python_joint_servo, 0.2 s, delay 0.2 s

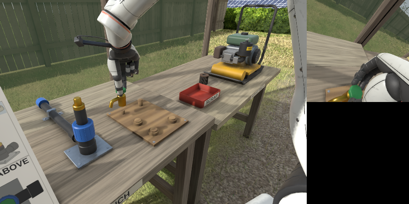R joints -13 15 102 -45 41 46, 694 91 128, 0 0 -100, 94 -34 0, 30, tips 22 41 176, 34 92 178, 8 93 177, -14 60 80, -31 59 72. Torso joints 398. Base. Camera 41 266 427, 79 -39 -48, -44 -90 0
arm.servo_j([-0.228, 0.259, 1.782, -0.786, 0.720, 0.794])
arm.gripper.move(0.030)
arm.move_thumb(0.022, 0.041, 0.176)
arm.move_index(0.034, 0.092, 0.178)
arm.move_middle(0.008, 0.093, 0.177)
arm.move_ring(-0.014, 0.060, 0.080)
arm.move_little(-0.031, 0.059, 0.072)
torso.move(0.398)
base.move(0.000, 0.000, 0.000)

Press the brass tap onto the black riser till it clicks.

arm.servo_j([-0.195, 0.123, 1.729, -0.440, 0.776, 0.174])
arm.gripper.move(0.016)
arm.move_thumb(0.027, 0.084, 0.158)
arm.move_index(0.031, 0.069, 0.170)
arm.move_middle(0.008, 0.072, 0.168)
arm.move_ring(-0.014, 0.061, 0.079)
